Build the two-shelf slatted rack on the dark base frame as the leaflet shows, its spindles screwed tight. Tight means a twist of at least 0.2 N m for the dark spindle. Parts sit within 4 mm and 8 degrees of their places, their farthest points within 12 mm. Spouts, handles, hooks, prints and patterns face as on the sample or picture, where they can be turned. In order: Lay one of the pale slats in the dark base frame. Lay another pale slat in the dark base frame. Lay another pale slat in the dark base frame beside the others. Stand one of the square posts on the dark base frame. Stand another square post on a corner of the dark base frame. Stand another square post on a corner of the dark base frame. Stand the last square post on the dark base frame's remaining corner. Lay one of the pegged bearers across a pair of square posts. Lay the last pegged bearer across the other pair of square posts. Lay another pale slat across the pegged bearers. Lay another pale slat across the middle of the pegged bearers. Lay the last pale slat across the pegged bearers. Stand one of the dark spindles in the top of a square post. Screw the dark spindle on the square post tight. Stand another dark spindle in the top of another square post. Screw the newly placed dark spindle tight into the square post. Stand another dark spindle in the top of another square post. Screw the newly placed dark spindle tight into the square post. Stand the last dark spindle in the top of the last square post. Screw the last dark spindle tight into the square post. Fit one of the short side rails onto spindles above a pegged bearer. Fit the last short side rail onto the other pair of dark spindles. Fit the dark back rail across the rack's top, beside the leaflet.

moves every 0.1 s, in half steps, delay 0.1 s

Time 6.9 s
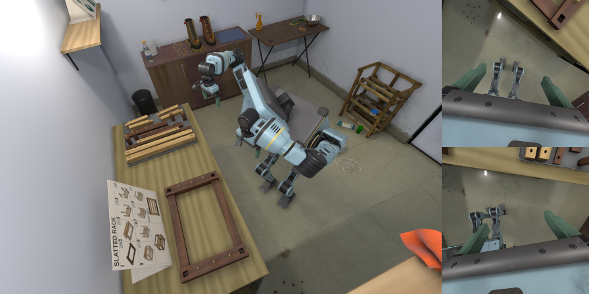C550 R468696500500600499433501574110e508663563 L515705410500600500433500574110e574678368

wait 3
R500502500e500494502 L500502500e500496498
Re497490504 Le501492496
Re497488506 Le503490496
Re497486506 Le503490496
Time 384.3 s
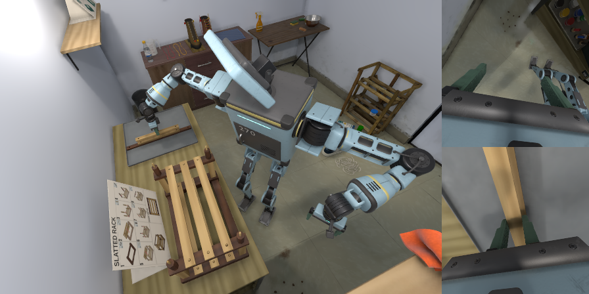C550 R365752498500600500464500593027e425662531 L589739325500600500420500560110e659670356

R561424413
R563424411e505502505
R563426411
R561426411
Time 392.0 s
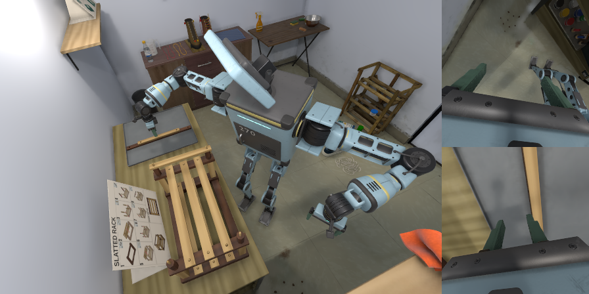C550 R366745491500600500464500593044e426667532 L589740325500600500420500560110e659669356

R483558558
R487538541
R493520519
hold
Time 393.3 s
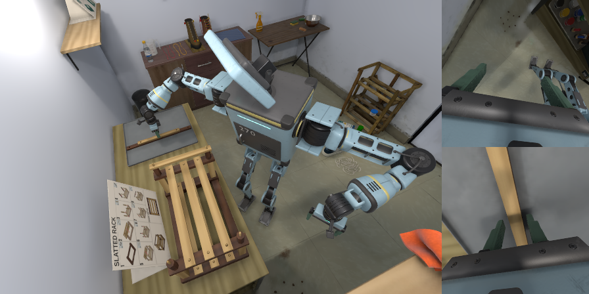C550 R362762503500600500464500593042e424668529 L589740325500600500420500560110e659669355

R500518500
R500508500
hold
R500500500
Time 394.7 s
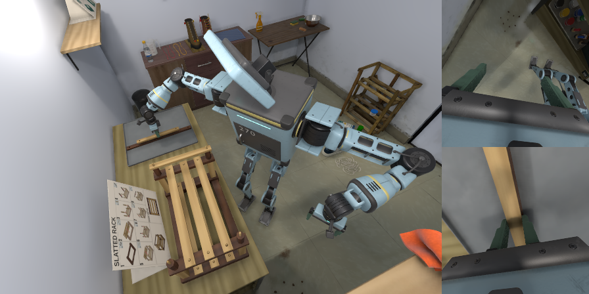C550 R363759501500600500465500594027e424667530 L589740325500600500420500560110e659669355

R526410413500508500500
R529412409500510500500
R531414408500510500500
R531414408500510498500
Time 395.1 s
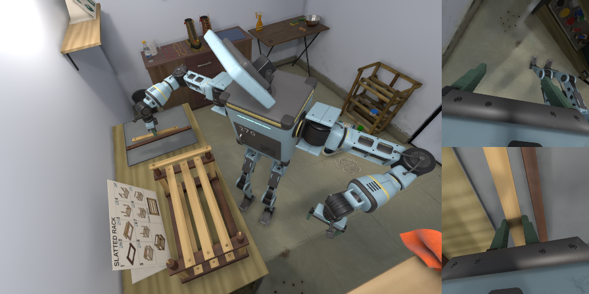C550 R368739484500600500471500596027e426667532 L589740325500600500420500560110e659669355

R529416405500510498500
R530420402500510500500
R532422400500510500500
R532424400500510500500
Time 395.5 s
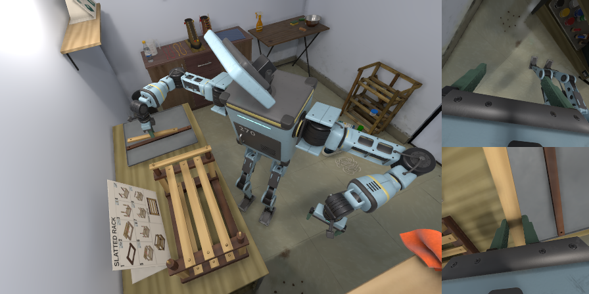C550 R375719460500600500480500598027e418665522 L589740325500600500420500560110e659669355

R533426396500510500500
R535432396500512500500
R535434394500512500500e463472417
R534438392500512500500e468464412 Le502506502
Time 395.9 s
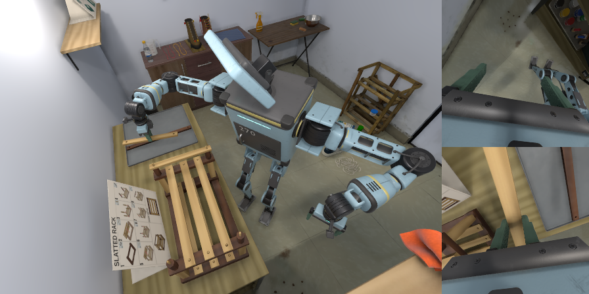C550 R383704437500600501488499599027e409660506 L589740325500600500420500560110e659669355

R534440388498512500500
R537448386498512500500
R537450386500512500500
R537456384500512500500
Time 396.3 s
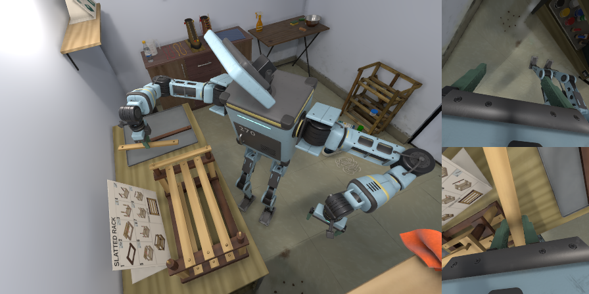C550 R389692416500600500496500600027e405655489 L589740325500600500420500560110e659670356

R538460380500512502500e504464387
R539466381498512502500e513464385
R540470379498512502500e523470384
R539476381498514500500e531476383
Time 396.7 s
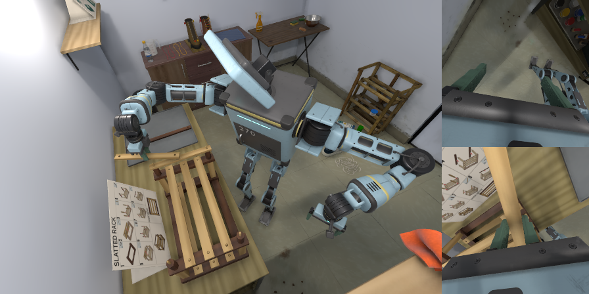C550 R397684390500600501505499600027e405647464 L589740325500600500420500560110e659670356

R537482386498512500500e538482389
R533490398500510502500e543488399
R525486423500508502500e541486424
R516492448500506500500
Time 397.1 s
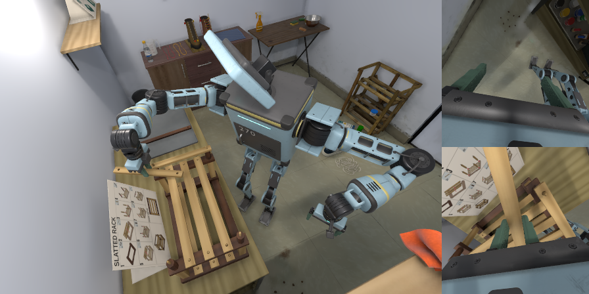C550 R405680365501600500514500599027e413643440 L589740325500600500420500560110e659670356

R506496475
hold
R498500502
hold
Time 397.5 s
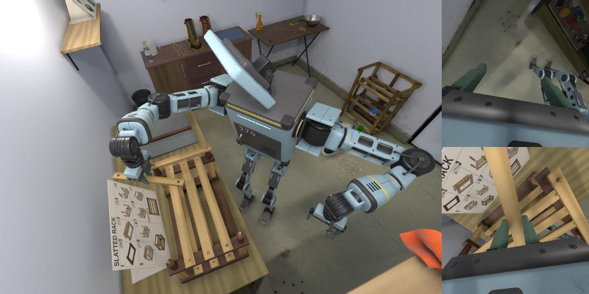C550 R407679358501600500517499599027e417642432 L589740325500600500420500560110e659670356

B500500501
B501501508
B502502521
B503504536
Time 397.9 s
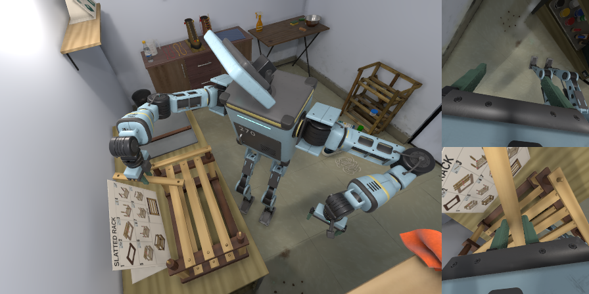C550 R409679356501600500515500599027e418642429 L591739326500600500419500559110e661670358

B505505549
R502500498500500502500 B506506560
B506507568
B506508572
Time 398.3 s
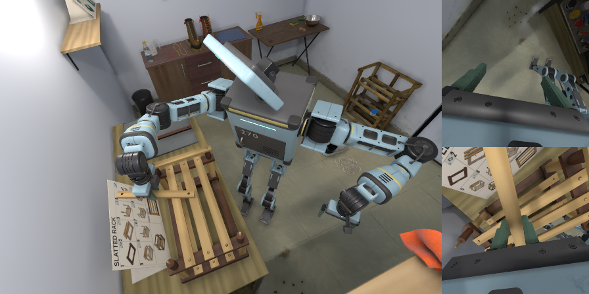C550 R422679337500600500502500600027e421642412 L607740331500600500412500548110e671670371

B507508571
B506507569
B506506563
B505505553
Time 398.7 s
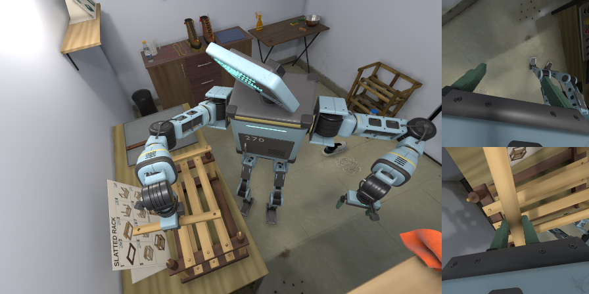C550 R449679309500600500481500598027e431642382 L630740343500600500404500528110e684670396

B504504541
B502503528
B501501513
hold
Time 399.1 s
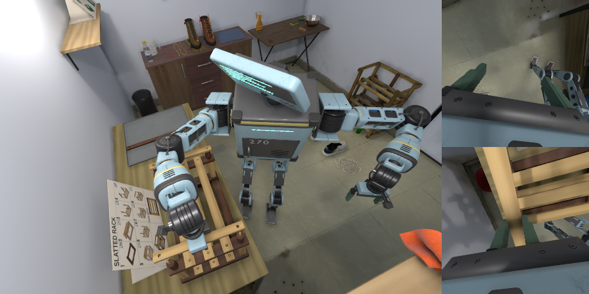C550 R467679296500600500468500595027e441642366 L643740353500600500401500515110e690670413

hold
hold
hold
hold
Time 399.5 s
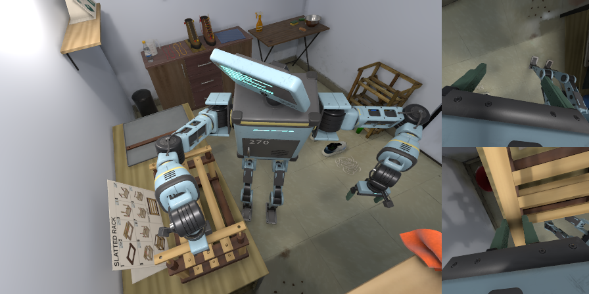C550 R467679296500600500468500595027e441642365 L643740353500600500401500515110e690670413

hold
hold
R500524498500500498500
R503546496501502496500
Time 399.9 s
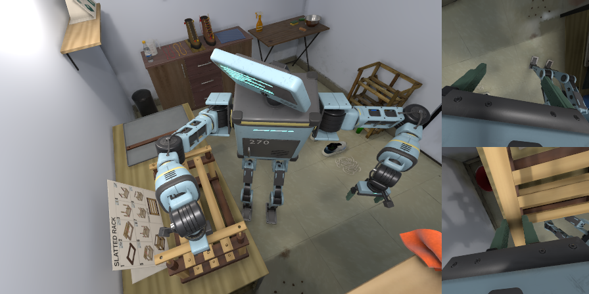C550 R468679295500600500468500595027e441642365 L643740353500600500401500515110e690670413

R502550498
R502538498
R500522500
hold
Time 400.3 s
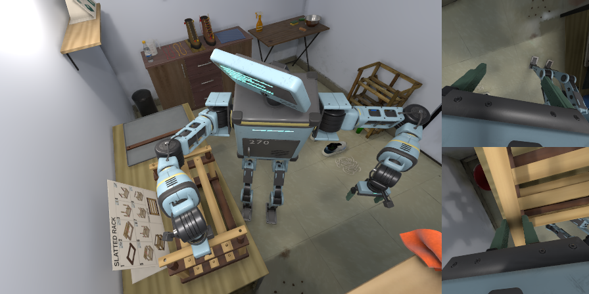C550 R468688295502600500469500595027e439647365 L643740353500600500401500515110e690670413

hold
hold
R500502500
R502506500
R500512500
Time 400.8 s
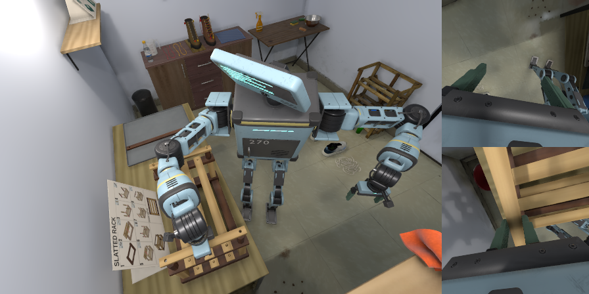C550 R468689295502600500469500595027e438648365 L643740353500600500401500515110e690670413

R500514500
R500514500
R500514498
R500514498
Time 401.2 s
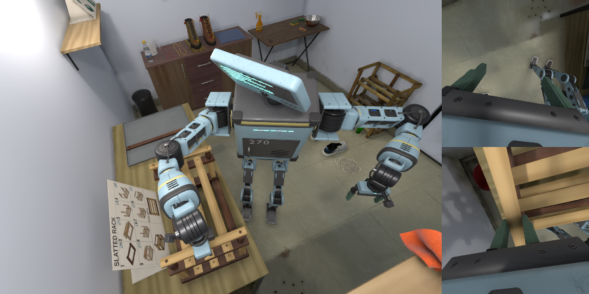C550 R468692295502600500468500595027e438649365 L643740353500600500401500515110e690670413

hold
hold
hold
R500516500
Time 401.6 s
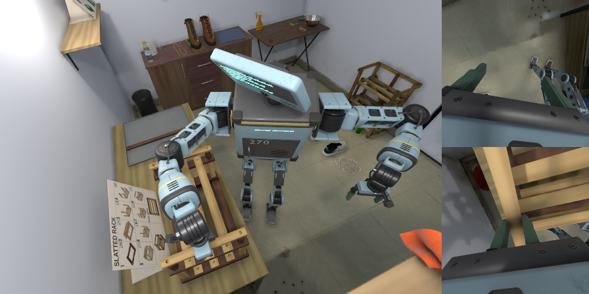C550 R468693295501600500468500595027e438650365 L643740353500600500401500515110e690670413

R500528500
R500536500
R500534500
R500540500e496508501
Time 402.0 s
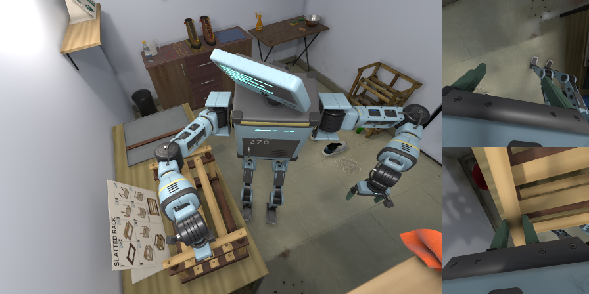C550 R468697295502600500469501595027e437652365 L643740353500600500401500515110e690670413

R500546500e494514501
R500536500
R500534500
R500522500
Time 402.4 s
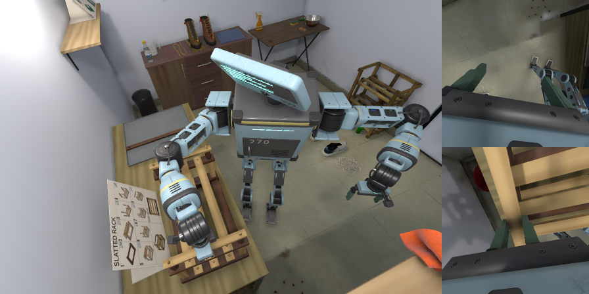C550 R468699295501600499468501595027e437652365 L643740354500600500401500515110e690670413

R500510500
R500508500
hold
hold
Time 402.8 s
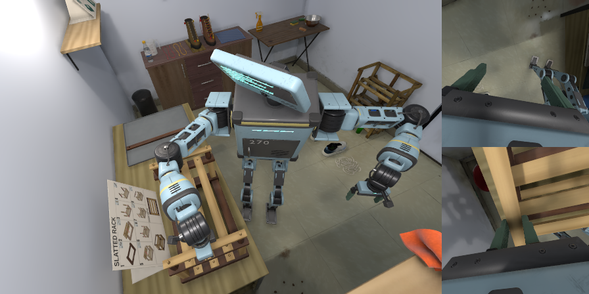C550 R468699295501600499468501595027e436652365 L643740353500600500401500515110e690670413

hold
R500504500502500498510
R500502500500500500515
hold
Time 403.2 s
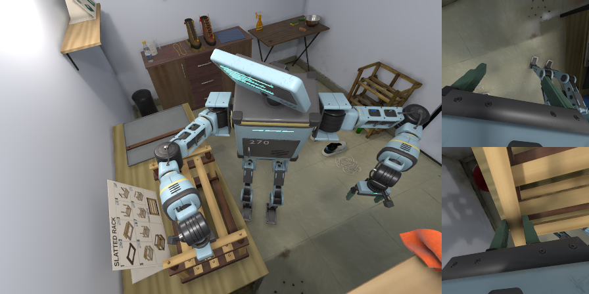C550 R468699295501600499468501595035e436652365 L643740353500600500401500515110e690670413

hold
hold
R500498500
R500482500
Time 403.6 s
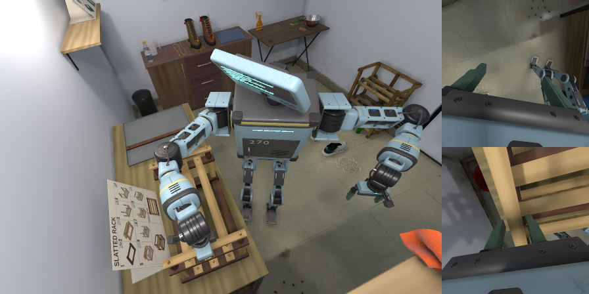C550 R468699295501600499468501595042e436652366 L643739353500600500401500515110e690670413

R500462500
R500448500
R502444500
R502452500
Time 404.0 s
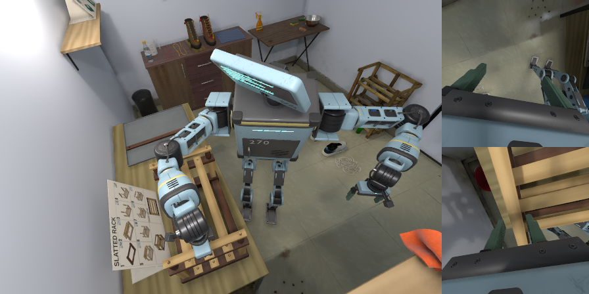C550 R468690295501600499468501595042e437649366 L643739353500600500401500515110e690670413

R500468500
R500484500
hold
hold
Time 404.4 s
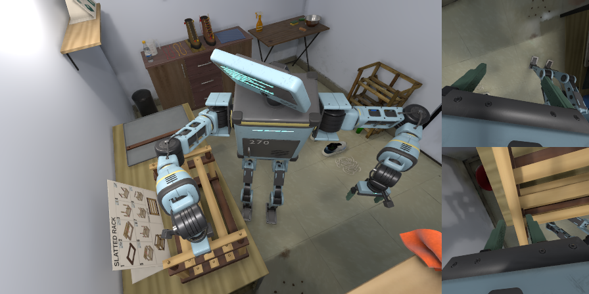C550 R468684295501600499468501595042e439645365 L643740353500600500401500515110e690670413

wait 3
R498502500
hold
hold
R500502500
hold
B500500499
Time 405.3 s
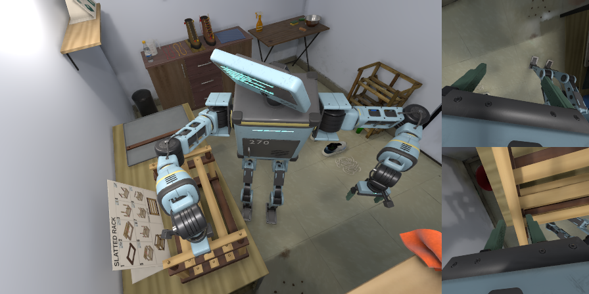C550 R468684295501600499468501595042e439645365 L643740353500600500401500515110e690670413

B499499494
B498497484
B496496471
B494494459
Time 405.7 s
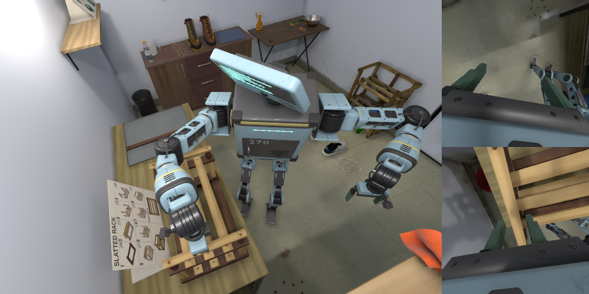C550 R465684297501600499470501595042e437646368 L641740352500600500401500517110e689670411

B493492450
B492491441
B491490434
B490489428
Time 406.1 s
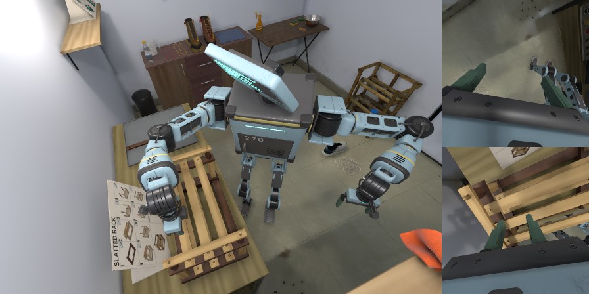C550 R439684317501600499487501599042e423645395 L623740340500600500406500534110e678670387

B489489424
B489489423
B489489423
B490489425
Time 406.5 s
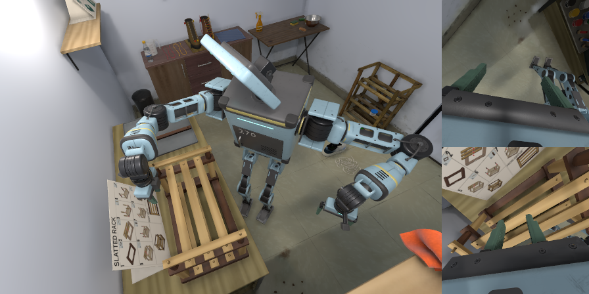C550 R412684350501600499510501599042e413646430 L595740331500600500416500554110e660670364

B491489429
B491490435
B492492443
B493493452
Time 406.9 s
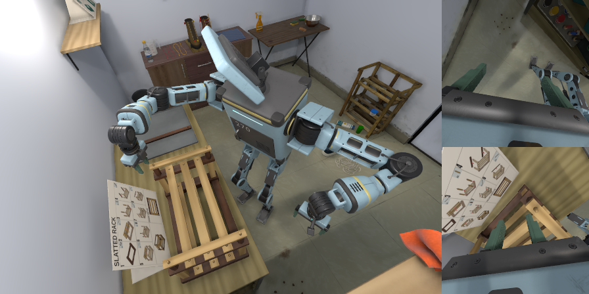C550 R395684381501600499529501596042e412646455 L572740328500600500428500569110e644670350

B495494462
B497496473
B498498485
hold
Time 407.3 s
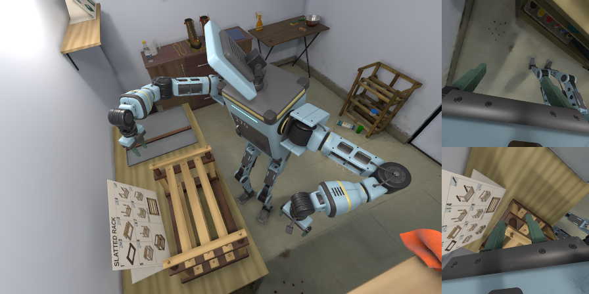C550 R388684402500600499540501592042e413646473 L557739328500600500437500577110e631670341

hold
hold
hold
hold
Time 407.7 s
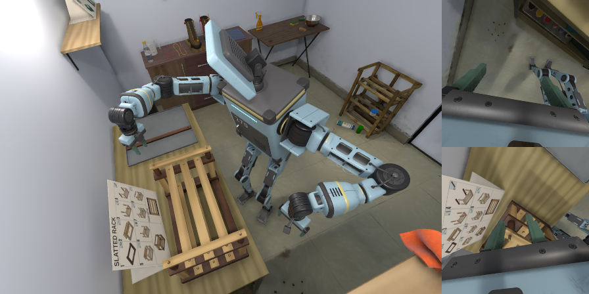C550 R388684403500600499541501591042e413646475 L556740328500600500437500578110e631670341

hold
hold
R494520525500494500500
R485542552500488500500
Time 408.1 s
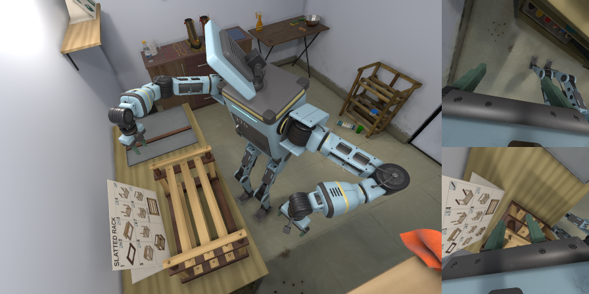C550 R387684404500600499540501592042e413646475 L556740328500600500437500578110e631670341

R477562579500482500500
R474572597500478500504
R473578605500476498500
R475580603500476498500e496536599
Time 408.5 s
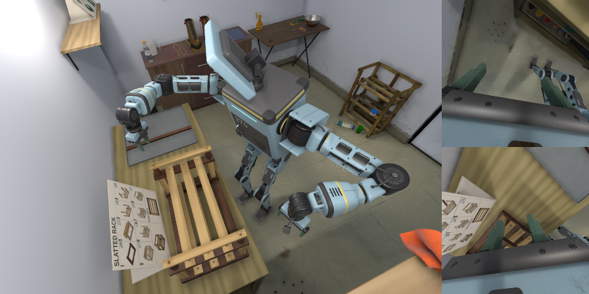C550 R383698422500600499527501596046e409653491 L556740328500600500437500578110e631670341

R474580601502478500500e503530592
R473580603502478500500e510532591
R473582603500476498500e515534585
R473578603500476500500e519530582
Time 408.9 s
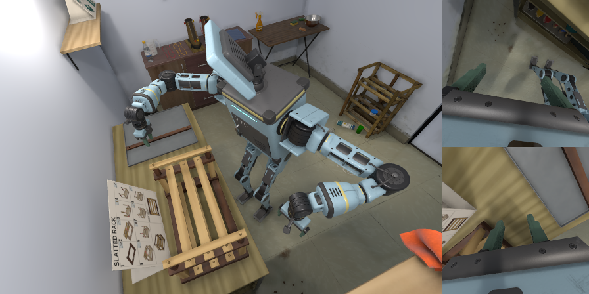C550 R377716445500600499510501600046e409661512 L556740328500600500437500578110e631670341

R473580603500476500500e522526575
R473582603500476500500
R472578601500476500500
R473582603502476500500
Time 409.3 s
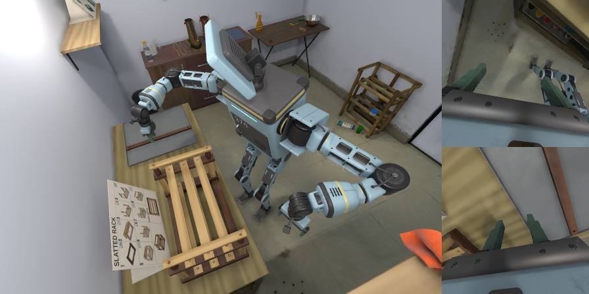C550 R371733467500600499491501600046e414667529 L556739328500600500437500578110e631670341

R473580603502478500500
R474578601500478500500
R475574593500478500500
R476566585500480500500
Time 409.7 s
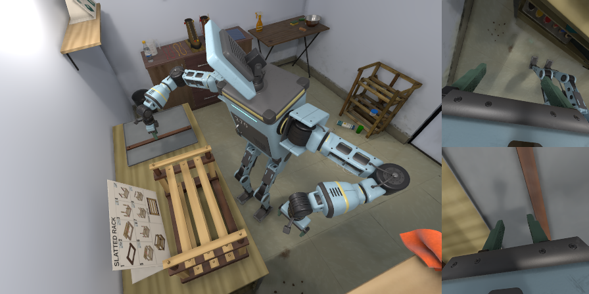C550 R366751490500600500475501597046e419671538 L556740328500600500437500578110e631670341

R483552566500484500500
R489534543500490500500
R495516521
R497504506
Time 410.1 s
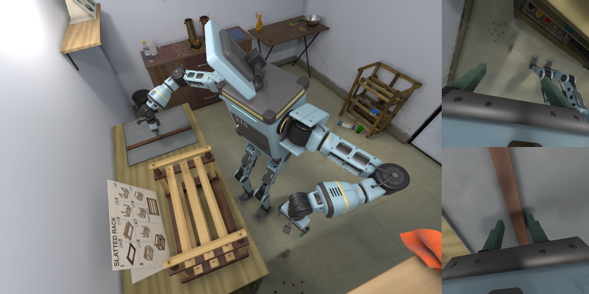C550 R362760503500600500465501594046e421674541 L556740328500600500437500578110e631670341

R500500500
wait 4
R500498498
hold
hold
